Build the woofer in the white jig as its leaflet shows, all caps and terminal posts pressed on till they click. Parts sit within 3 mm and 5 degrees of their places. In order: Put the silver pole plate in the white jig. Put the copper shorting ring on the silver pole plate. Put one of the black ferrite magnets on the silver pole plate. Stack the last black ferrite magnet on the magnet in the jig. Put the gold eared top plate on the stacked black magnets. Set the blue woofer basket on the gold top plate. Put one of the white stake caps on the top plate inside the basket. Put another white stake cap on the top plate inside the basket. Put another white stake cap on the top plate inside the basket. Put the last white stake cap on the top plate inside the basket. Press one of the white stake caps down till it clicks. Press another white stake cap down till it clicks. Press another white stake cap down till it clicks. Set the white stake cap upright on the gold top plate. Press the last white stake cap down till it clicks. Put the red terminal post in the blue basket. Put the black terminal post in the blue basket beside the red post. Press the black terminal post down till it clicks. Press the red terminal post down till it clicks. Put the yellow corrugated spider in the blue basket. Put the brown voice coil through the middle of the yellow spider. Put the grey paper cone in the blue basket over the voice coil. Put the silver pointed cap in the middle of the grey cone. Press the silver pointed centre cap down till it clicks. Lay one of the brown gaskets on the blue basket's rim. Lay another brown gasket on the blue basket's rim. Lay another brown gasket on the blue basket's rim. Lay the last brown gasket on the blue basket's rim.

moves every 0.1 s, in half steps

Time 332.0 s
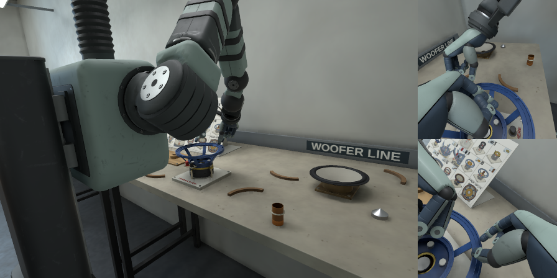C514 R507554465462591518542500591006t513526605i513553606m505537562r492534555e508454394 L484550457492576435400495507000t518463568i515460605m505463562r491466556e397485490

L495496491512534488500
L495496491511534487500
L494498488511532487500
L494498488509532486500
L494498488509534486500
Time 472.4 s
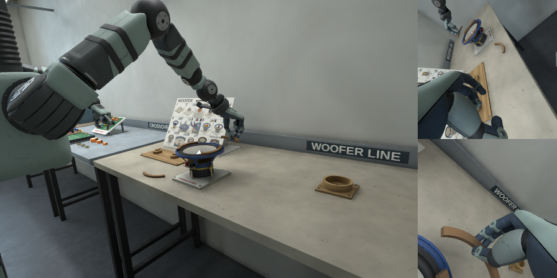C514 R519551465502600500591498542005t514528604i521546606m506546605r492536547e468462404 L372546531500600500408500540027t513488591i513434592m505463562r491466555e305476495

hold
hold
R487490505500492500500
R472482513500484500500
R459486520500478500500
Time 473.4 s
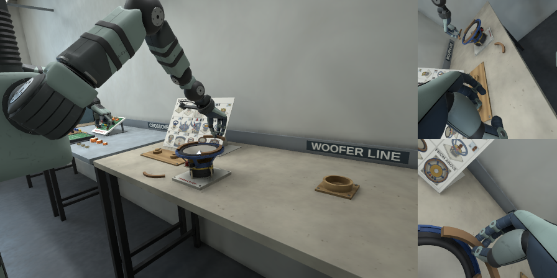C514 R503551475502600501574497567005t514528604i521546606m506546605r492536547e464459405 L372546531500600500408500540027t513488591i513434592m505463562r491466555e305476495

R469514514500482500500
R478516509500488500500
R489512504500494500500
R496504500
Rt501510497
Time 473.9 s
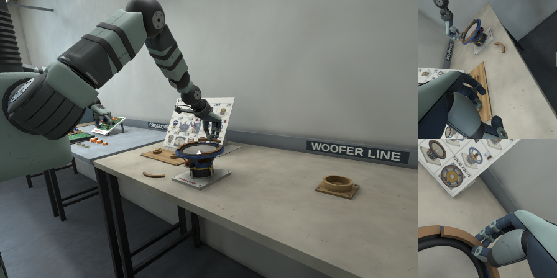C514 R499554477502600501569498573005t514528604i521546606m506546605r492536547e464460406 L372546531500600500408500540027t513488591i513434592m505463562r491466555e305476495

hold
hold
hold
R505504498502504501500
R509508500502506501500
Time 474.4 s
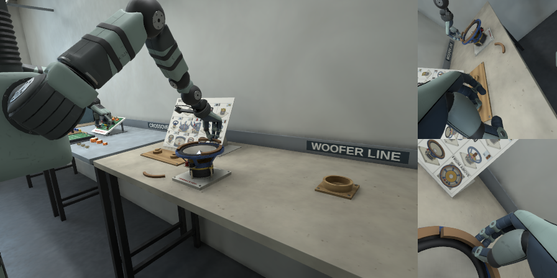C514 R499555477502600502570497571005t513528604i521545606m506546605r492536547e464461406 L372546531500600500408500540027t513488591i513434592m505463562r491466555e305476495

R509510500503506499500
R505510498503504499500
R504506497
hold
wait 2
R499500497
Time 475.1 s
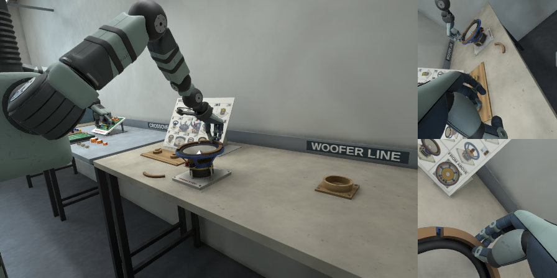C514 R500556478503600503572496570005t513528604i521545606m506546605r492536547e465462408 L372546531500600500408500540027t513488591i513434592m505463562r491466555e305476495

R499502497500502500500
R499504497
R499504497
R499504497497500501500
hold
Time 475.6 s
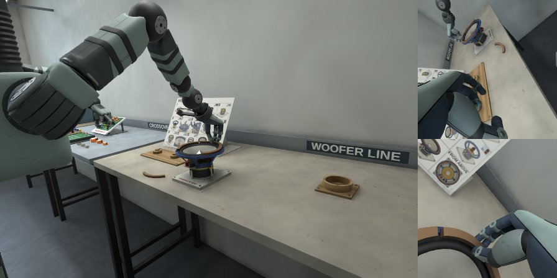C514 R500557478502600502572497569005t513528604i521545606m506546605r492536547e465463408 L372546531500600500408500540027t513488591i513434592m505463562r491466555e305476495

R500500496500500500500
R500498496
hold
hold
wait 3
Rt501505499i499497499m500498499
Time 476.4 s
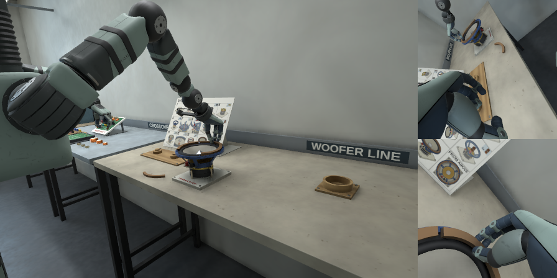C514 R500557478502600502572497569005t513528604i521545606m506546605r492536547e465463408 L372546531500600500408500540027t513488591i513434592m505463562r491466555e305476495

Rt500501500i500499500m500499500
Rt500499500i500501500m500501500
hold
Rt500499500i500501500m500501500
Rt500499500i500502500m500502500
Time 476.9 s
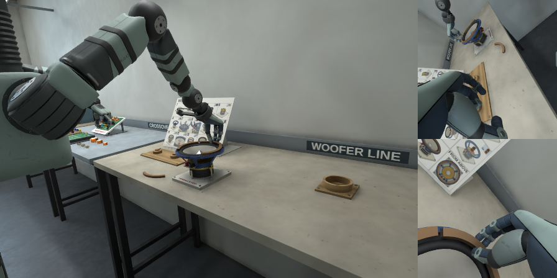C514 R500557478502600502572497569009t513526605i521547606m506548606r492536547e465463408 L372546531500600500408500540027t513488591i513434592m505463562r491466555e305476495

Rt500495500i500505500m500505500
Rt500492499i499510499m500508499r500499504
Rt500491500m500507500r500498506
Rt500496500i499505500r500498507
Rt500501500
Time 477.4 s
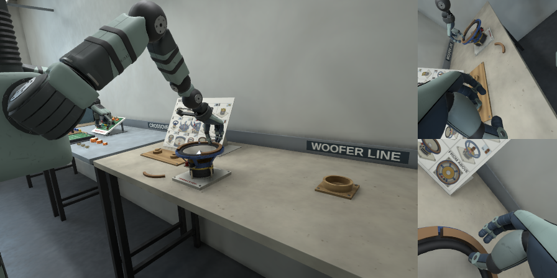C514 R500557478502600502572497569026t513518604i520557606m506556605r492534553e465463408 L372546531500600500408500540027t513488591i513434592m505463562r491466555e305476495

Rt500504500r500500503
hold
hold
Rr500500501
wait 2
R501498498
R503498499
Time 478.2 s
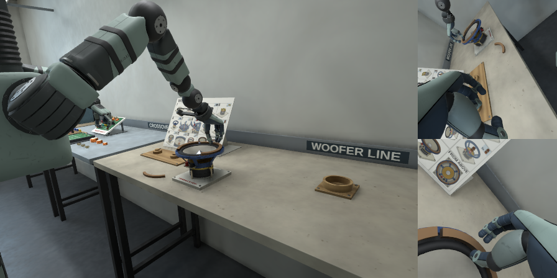C514 R500557478502600502572497569022t513522604i520556606m506556605r492534556e465463408 L372546531500600500408500540027t513488591i513434592m505463562r491466555e305476495

R504500502
R505500503
R504500502
R504498500
R503498499
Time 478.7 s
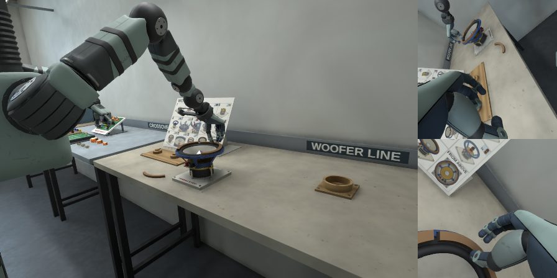C514 R501557479502600502572497569022t513522604i520556606m506556605r492534556e465463409 L372546531500600500408500540027t513488591i513434592m505463562r491466555e305476495

R501496498
R497494496
R498486495t499501500
R498478495
R494468495
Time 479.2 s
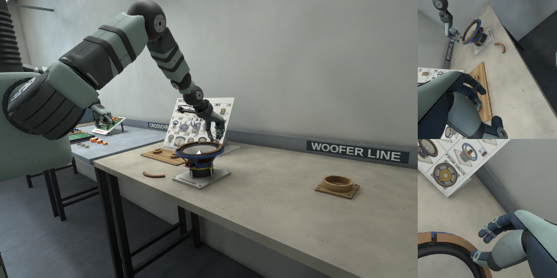C514 R501554479502600502572497569021t512522604i520556606m506556605r492534556e464462408 L372546531500600500408500540027t513488591i513434592m505463562r491466555e305476495

R480460495500498500500
R461460494500494500500
R435468491500490500500
R416484491499488502500
R403500489499488502500
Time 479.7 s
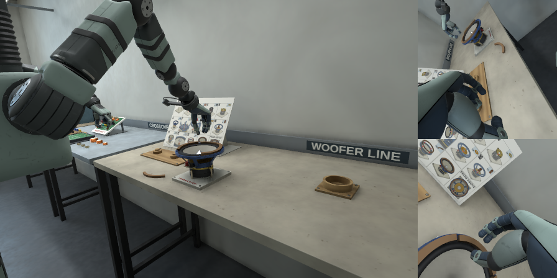C514 R486547477502600502567498574021t512522604i520556606m506556605r492534556e458454404 L372546531500600500408500540027t513488591i513434592m505463562r491466555e305476495

R397514488499488502500
R394522489499486502500
R396530490499486502500
R401536490499486502500
R403544489499488502500
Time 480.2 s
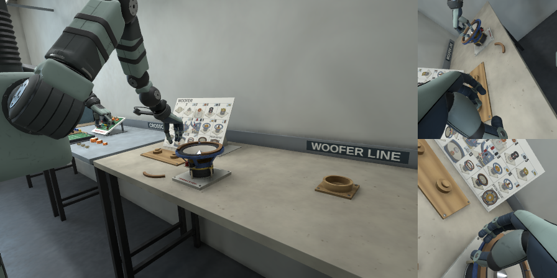C514 R459554475501600501558499582021t512522604i520556606m506556605r492534556e448451408 L372546531500600500408500540027t513488591i513434592m505463562r491466555e305476495

R406552488499488502500
R412558489500488500500e472530549
R423564490500490500500e491546551
R437566492499492502500e506556552
R454566494499494502500e520564547
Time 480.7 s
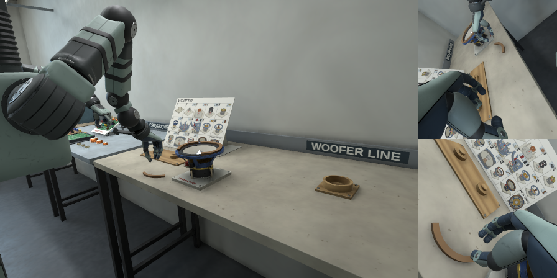C514 R439570472500600500550500587021t512522604i520556606m506556605r492534556e443460421 L372545531500600500408500540027t513488591i513434592m505463562r491466555e305476495

R471558495500496500500e528566538
R484550497e531560528
R493532497500498500500e523542518
R497514496e512520508
hold
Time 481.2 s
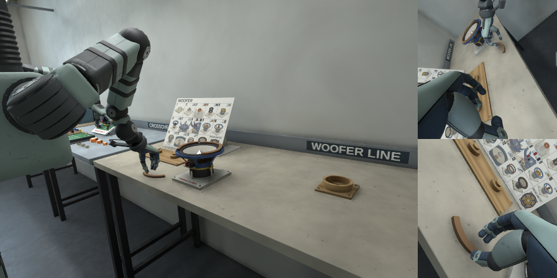C514 R436579472500600500548500588021t512522604i520556606m506556605r492534556e449472427 L372546531500600500408500540027t513488591i513434592m505463562r491466555e305476495

hold
hold
R502502496
R500506496
R499508497
R499510497500498500500
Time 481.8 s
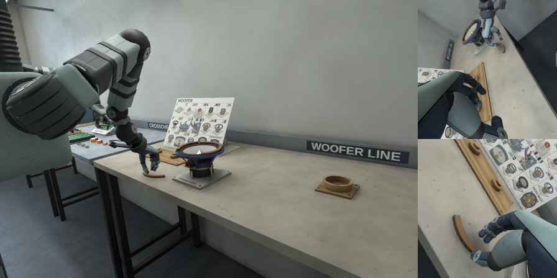C514 R436581472500600500548500588021t512522604i520556606m506556605r492534556e449473427 L372546531500600500408500540027t513488591i513434592m505463562r491466555e305476495

R497510496
R498510495e512516503
R500510496e517520502
R501510498e519522502
R501508498e514520502
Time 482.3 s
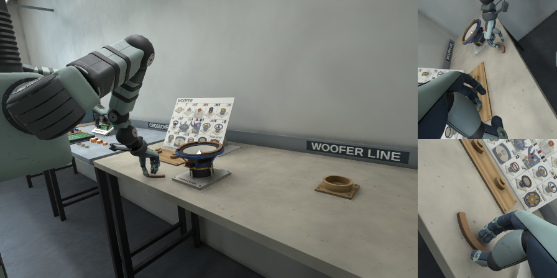C514 R436583472500600500547500588021t512522604i520556606m506556605r492534556e452477428 L372546531500600500408500540027t513488591i513434592m505463562r491466555e305476495

R499506497e505510503
R499506497
R499506497
R500506496
R502504496
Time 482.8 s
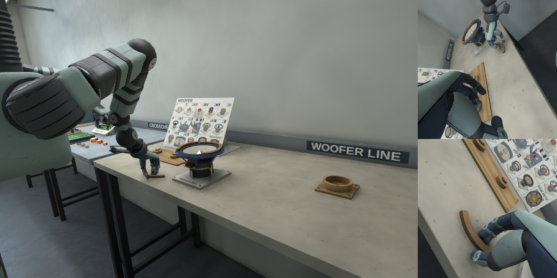C514 R435585472500600500547500588021t512522604i520556606m506556605r492534556e452479429 L372546531500600500408500540027t513488591i513434592m505463562r491466555e305476495

R501498498
Rt501500500i500500499
hold
R500500496
Ri500501500
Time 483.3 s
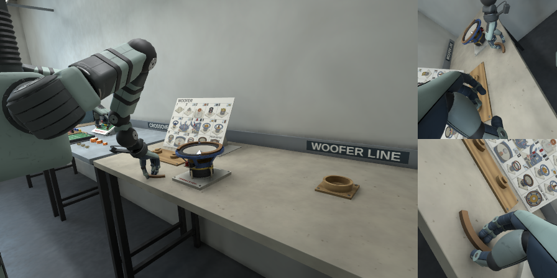C514 R436585472500600500548500588021t513523604i520556605m506556605r492534556e452479429 L372546531500600500408500540027t513488591i513434592m505463562r491466555e305476495

hold
Rt499499500
R501498498500498500500
Rt500501500m499498500
R499498497503498499500t500505500i500496500m499494500
hold
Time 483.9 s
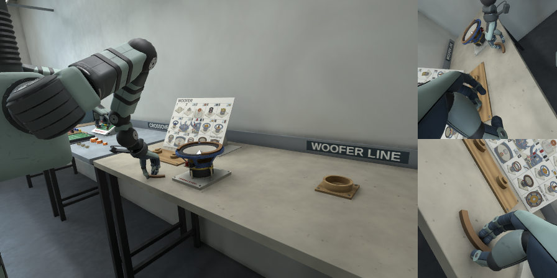C514 R436585472500600500547500589019t513523604i520556605m505555606r492534556e453479429 L372546531500600500408500540027t513488591i513434592m505463562r491466555e305476495

Rt500504500m500494499
Rt500504500i500496500m500494499
Rt500504500i500496500m500495500
Rt500504500i500496500m500495500
Rt500501500i500501500m500499500
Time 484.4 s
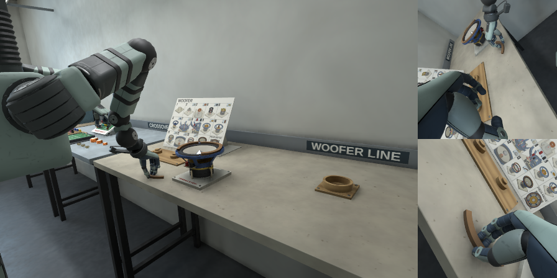C514 R435585472500600501546499589009t513527605i520551605m505547606r492534556e452479429 L372546531500600500408500540027t513488591i513434592m505463562r491466555e305476495

Rt500506498i500499499m500498498r500500499
Rt501511496i499497498m500497497r500500497
R501498498m500496497
R499486497i499495499m500495498
R501470494m500494498r500500498
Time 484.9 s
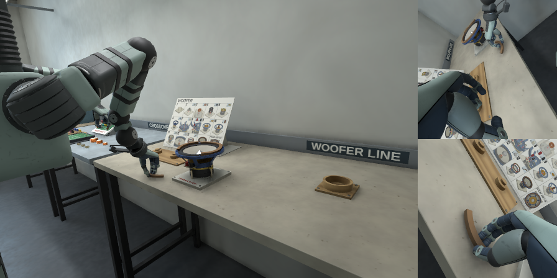C514 R435583472500600501546499589007t513529604i520551605m505548605r492534553e452478428 L372546531500600500408500540027t513488591i513434592m505463562r491466555e305476495

R502458477500502500500r500500498
R504452460500506500500r500500498
R510444443500508500500
R517438433500510500500r500500498
R530432428500514500500
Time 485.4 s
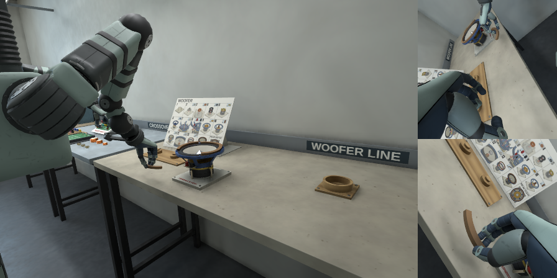C514 R438569459500600501552499585007t513529604i520551605m506548605r492534550e453466420 L372546531500600500408500540027t513488591i513434592m505463562r491466555e305476495

R544430430501516498500
R563430439501516498500r500501498
R574436451500516500500
R587446466500514500500e564480395
R592456480500514500500e561500405
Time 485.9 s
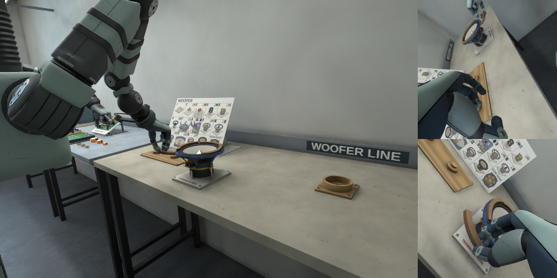C514 R457553447501600501563498577007t513529604i520551605m506548605r492535548e463453396 L372545531500600500408500540027t513488591i513434592m505463562r491466555e305476495

R588474493501512498500i500496499r499501499
R577490501501510498500
R555510502
R533520500501504498500
R515516501
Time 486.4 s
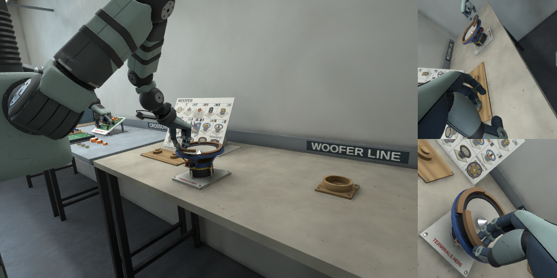C514 R472554448502600502568497573007t513529604i520551605m506548605r491536547e473457385 L372546531500600500408500540027t513488591i513434592m505463562r491466555e305476495

R505506498
R499500497500500500500
hold
hold
R501500498500496500500
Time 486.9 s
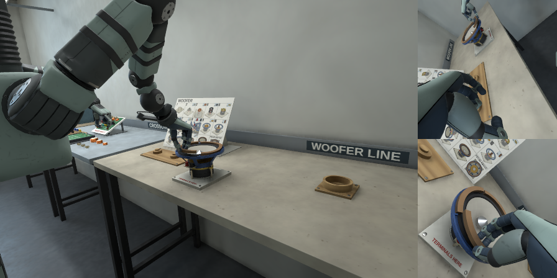C514 R472554448502600502568497573007t513529604i520551605m506548605r491536547e474458386 L372546531500600500408500540027t513488591i513434592m505463562r491466555e305476495

R503502499500492500500
R504504497502490501500
R504504497502488501500
R502504496502486501500
R501504498502488501500
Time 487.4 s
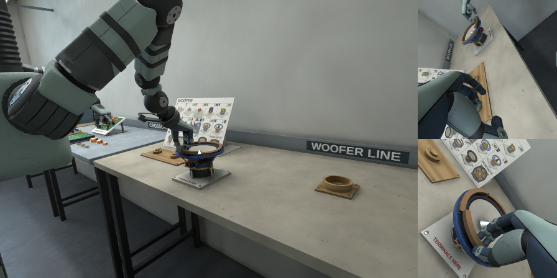C514 R473555449502600503560497580007t513529604i520551605m506548605r491536547e477460382 L372546531500600500408500540027t513488591i513434592m505463562r491466555e305476495

R501506498502490501500
R501506498500494500500
R501504498500496500500
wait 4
R499498497
hold
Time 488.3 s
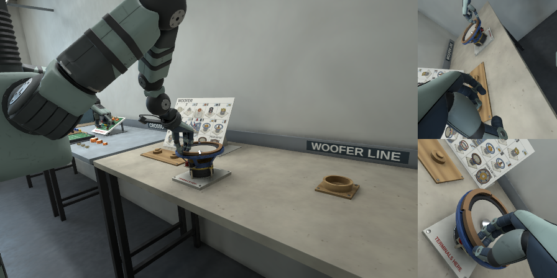C514 R473556449501600503557497582007t513529604i520551605m506548605r491536547e479462380 L372546531500600500408500540027t513488591i513434592m505463562r491466555e305476495

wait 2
R500500496m499494497r500501500
hold
R500502496499498502500
hold
R499502497502498501500
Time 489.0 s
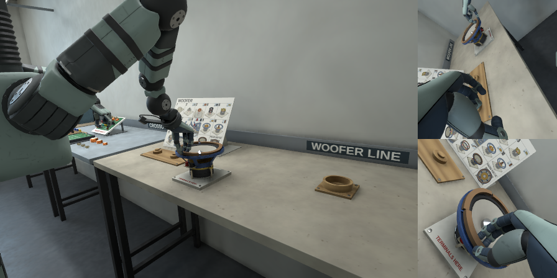C514 R473557449501600503556498583007t513529604i520551605m505548605r491537547e480462379 L372546531500600500408500540027t513488591i513434592m505463562r491466555e305476495

hold
hold
hold
Rt500504499i500498500m500497499
Rt499500500i500499500m500499500
Rt500499500i500501500m500501500
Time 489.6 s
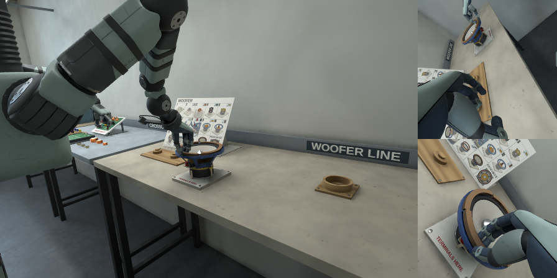C514 R473557449500600503555497583009t513528604i520551606m505548605r491537547e480463379 L372546531500600500408500540027t513488591i513434592m505463562r491466555e305476495

hold
Rt500500499i500502500m500502500
Rt500499500i500502500
Rt500495500i500505500m500506500
Rm500509500r500499504
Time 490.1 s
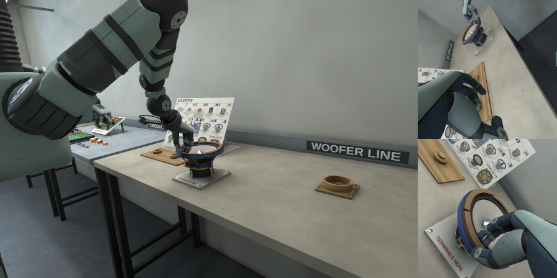C514 R473557449500600503556497583013t513526604i520554605m505551605r491537547e480463379 L372546531500600500408500540027t513488591i513434592m505463562r491466555e305476495

Rm500507500
Rm500503500r500499504
Rr500499504
Rr501499504
hold
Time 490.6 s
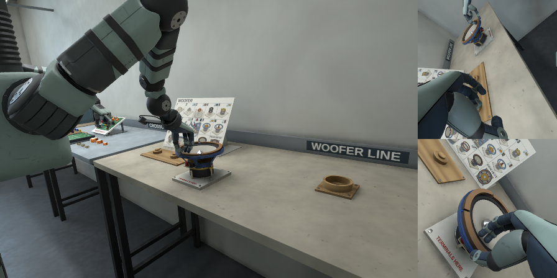C514 R473557449500600503556497583022t513522604i520557605m505557605r491535553e480463379 L372546531500600500408500540027t513488591i513434592m505463562r491466555e305476495

Rr500499502
R500500496
hold
R496498494
R495498491
R494498490
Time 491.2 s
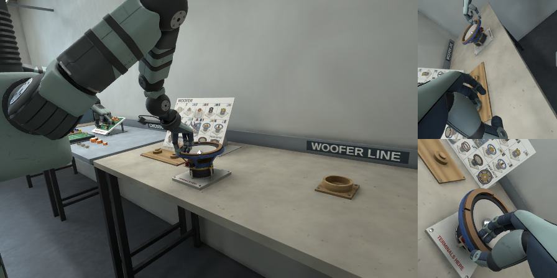C514 R472557448500600503555497583022t513522604i520557605m505557605r491534555e480463379 L372546531500600500408500540027t513488591i513434592m505463562r491466555e305476495

R495500491
R496500494
R498498495
R499496497
R501494498i499499500
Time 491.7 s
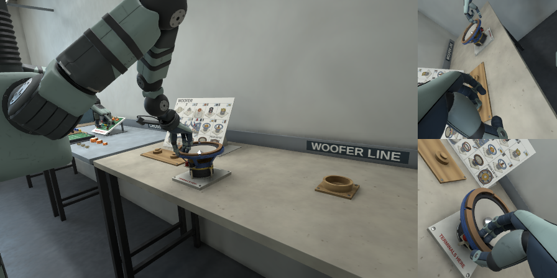C514 R472557447500600503555497583022t513522604i520557605m505557605r491534555e480462379 L372546531500600500408500540027t513488591i513434592m505463562r491466555e305476495

R501486498
R501476498
R507466495
R517456488
R528446478e501496434
